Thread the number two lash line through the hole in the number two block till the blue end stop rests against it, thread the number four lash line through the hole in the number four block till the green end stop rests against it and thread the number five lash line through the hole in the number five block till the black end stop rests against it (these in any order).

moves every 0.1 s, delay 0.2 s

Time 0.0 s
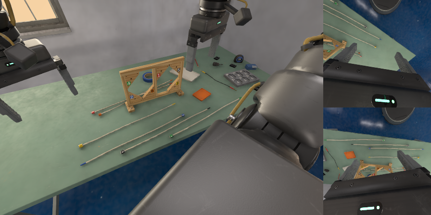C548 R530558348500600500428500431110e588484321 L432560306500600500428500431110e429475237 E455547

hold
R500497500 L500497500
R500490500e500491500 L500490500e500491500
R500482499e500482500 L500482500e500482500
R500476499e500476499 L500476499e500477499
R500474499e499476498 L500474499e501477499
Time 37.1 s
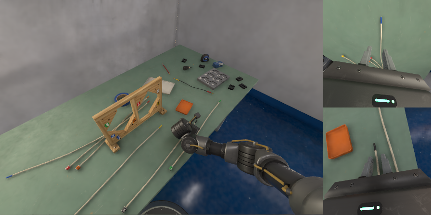C551 R548680362546571553576500435023e580624292 L326643297528596504484500599032e338554246 E500550

hold
hold
hold
hold
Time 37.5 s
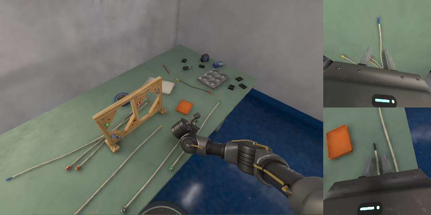C551 R548680362546571554576500435023e580624292 L326643297528596504484500599032e338554246 E500550

R500501500500499501476
hold
R500501500500500500500
hold
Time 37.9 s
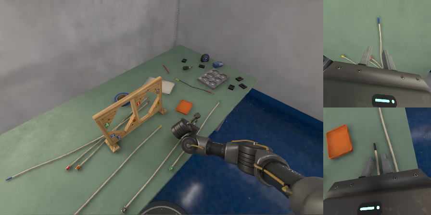C551 R548680363546571554576500435024e580624292 L326643297528596504484500599032e338554246 E500550

hold
hold
hold
hold
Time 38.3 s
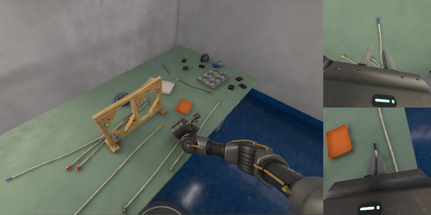C551 R548680362546571554576500435004e580624292 L326643297528596504484500599032e338554246 E500550

hold
hold
hold
hold
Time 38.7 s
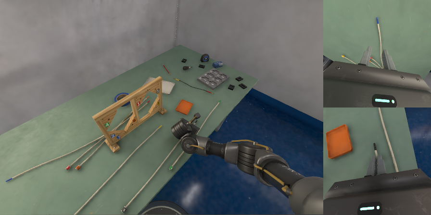C551 R548680362546571554576500435004e580624292 L326643297528596504484500599032e338554246 E500550

hold
hold
hold
hold
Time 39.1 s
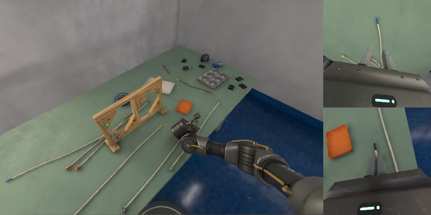C551 R548680362546571554576500435004e580624292 L326643297528596504484500599032e338554246 E500550

R498498502500498501500 L506499504500501500500
R496495503501495502500 L513498509501502500500
R493490504502492503500 L523497517502504500500
R490486504503489503500 L532496523503506499500
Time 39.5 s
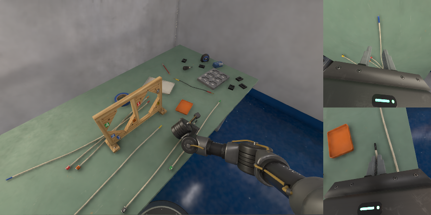C551 R547679363544571555577501437004e581624292 L328643298528596504485500599032e338554246 E500550

R486482505503485504500 L540495528504508499500
R484480507503483505500e513507487 L544494531504508499500
R482478507504483506500e511511481 L547494533505509499500
R482478507505483506500 L547494533505509498500
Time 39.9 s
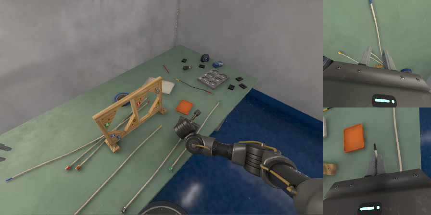C551 R542673365530571564587507452004e586624290 L342642308529596506495496600032e338554248 E500550

R482477507504482506500 L547494533505509498500
R482477506503482506500 L547494533504508498500
R482477505503482507500 L547494533504508499500e507494530
R482477505503482507500 L546494533505509499500
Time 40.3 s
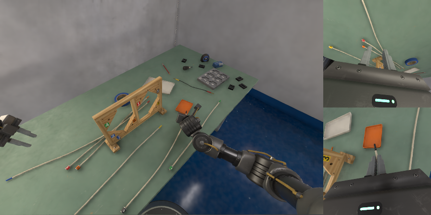C551 R534663368506569572596517476004e589629281 L362639322532594508508489599032e340553256 E500550

R482477505502483507500 L546494533505509498500
R482477505501483507500 L546495532504509498500
R482478504501482507500 L547494533504509498500
R483479503501482506500 L546494533505508499500
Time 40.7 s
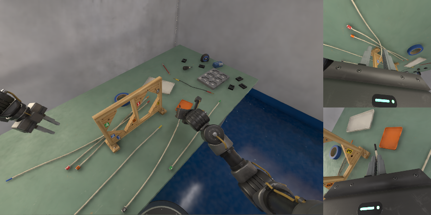C551 R525652371478565573596528505004e578638269 L385636337535593509522482596032e346552274 E500550

R482478503500482506500e477492523 L547494532505508498500
R482478503499482507500e485486531 L547494531504509498500
R481477502498481507500 L547493533504509497500
R482477502497481506500e507475539 L547494533504509497500e528496537
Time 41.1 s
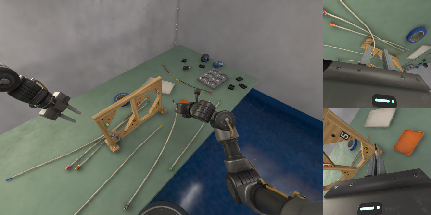C551 R519643372457561566590535526004e570637273 L403634349539592511532476592032e352551285 E500550

R482476502497482506500e515472539 L548494532503509497500
R484477502497482506500e518471536 L547494532503509497500
R486479502498484506500e517472532 L547494532504508497500
R488481502498486505500e515474527 L547493532504508497500
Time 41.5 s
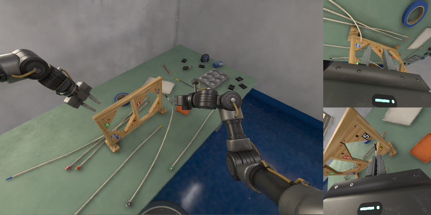C551 R511634373436558550576544547004e572629288 L423632362544590509543471585032e364550301 E500550

R491486501499490503500e511480519 L547493532504509497500
R495491500499494502500e507487512 L546494532504509497500
R498496500e504494506 L547494532504509497500
R500499500500499500500 L547494531503508497500
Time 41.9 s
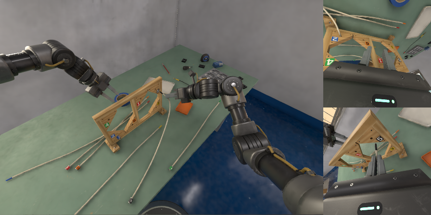C551 R506627373424554536564550559004e578618298 L444629376549587507552464578032e381550314 E500550

L547494531503508497500
L546495531504508497500
L542495529504508497500
L537496525503507498500
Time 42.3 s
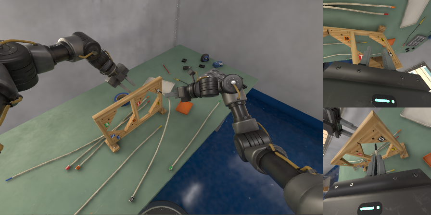C551 R506626373424554535563550559004e579617300 L464627389554584504560458569032e404551325 E500550

L526497518502505499500
L516497512502503499500
L506498506
hold
